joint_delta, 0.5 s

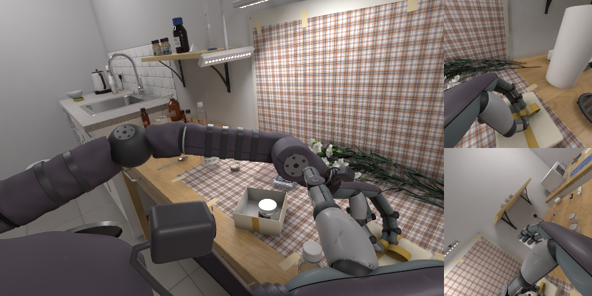R joints -13 0 1 139 21 -55 56, 593 -189 313, 84 54 2, 54 -84 2, 114, tips 15 -24 137, 21 109 141, 4 109 141, -13 110 136, -28 111 118. L joints 9 73 44 53 124 -29 -139, 798 -107 47, 1 -59 -81, -100 -1 0, 15, tips 15 -23 140, 24 -56 141, 7 -50 141, -9 -32 70, -22 -32 63. Torso joints 493. Camera 393 -282 451, 37 83 -42, 88 -46 -13

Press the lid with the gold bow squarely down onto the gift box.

R500499500500500500500500 L501475502514504486510485t501478494i499509497m499508496r500500493l500499495
